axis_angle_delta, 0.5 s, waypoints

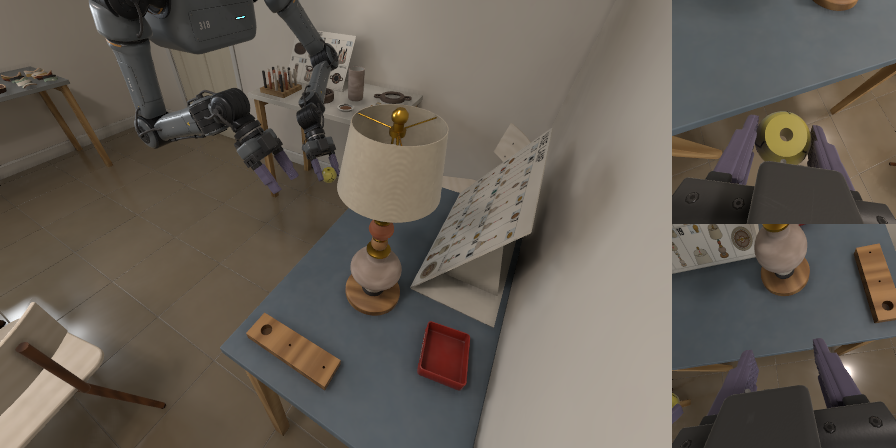R 461 -240 992, 64 1 -77, 1 -100 0, 60. L 423 24 846, 61 -36 -71, -50 -86 1, 53. Base. Camera 902 -705 1428, -38 62 -68, 85 53 0

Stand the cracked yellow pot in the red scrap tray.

right position: 0.0 0.0 0.0
left position: 0.0 0.0 0.0; gripper: 4.5
base: 0.8 -1.6 0.1
